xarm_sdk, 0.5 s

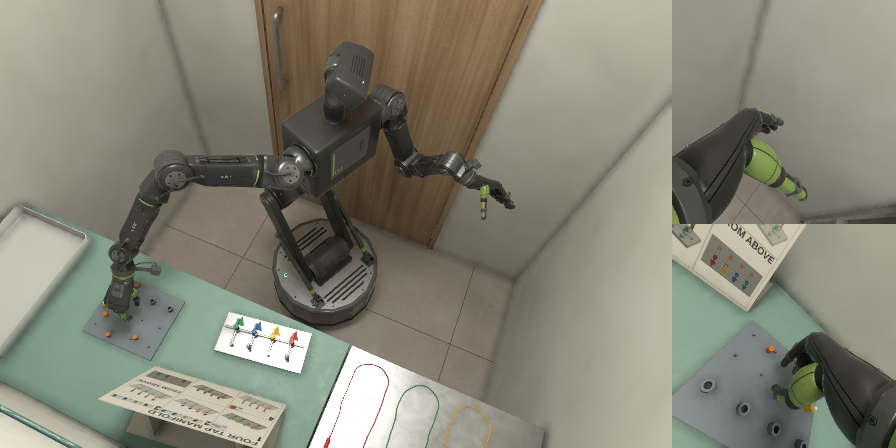R -29 -786 74, 0 0 -100, 52 -85 1, 18, tips 15 24 124, 15 70 125, 6 43 74, -10 40 66, -22 39 60. L 521 278 184, 82 -30 -49, -29 -95 9, 96, tips 15 12 123, 21 -106 124, 4 -106 125, -13 -107 122, -28 -104 102. Base. Camera 757 -723 1542, -35 36 -86, 68 73 3
right.set_servo_cartesian([-29.1, -785.8, 73.8, 179.7, 0.0, 31.3])
right.set_gripper_position(160)
right.move_thumb(14.9, 23.6, 124.0)
right.move_index(15.4, 69.8, 125.0)
right.move_middle(6.5, 43.4, 74.2)
right.move_ring(-10.2, 40.0, 66.0)
right.move_little(-21.7, 39.0, 59.8)
left.set_servo_cartesian([520.7, 278.1, 184.0, 169.6, -59.9, -7.9])
left.set_gripper_position(850)
left.move_thumb(15.0, 12.0, 123.1)
left.move_index(21.1, -105.7, 124.2)
left.move_middle(4.0, -106.2, 125.3)
left.move_ring(-12.6, -106.9, 121.5)
left.move_little(-28.2, -104.4, 102.2)
base.move(0.0, 0.0, 0.0)

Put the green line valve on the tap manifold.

right.set_servo_cartesian([-74.7, -814.8, 57.9, 179.7, 0.3, 32.7])
right.set_gripper_position(158)
right.move_thumb(15.1, 23.7, 124.0)
right.move_index(14.7, 69.9, 125.0)
right.move_middle(6.5, 43.6, 73.7)
right.move_ring(-10.3, 40.3, 65.4)
right.move_little(-21.1, 39.0, 59.1)
left.set_servo_cartesian([520.5, 277.9, 184.1, 169.6, -59.9, -7.8])
base.move(0.2, 0.0, 0.0)
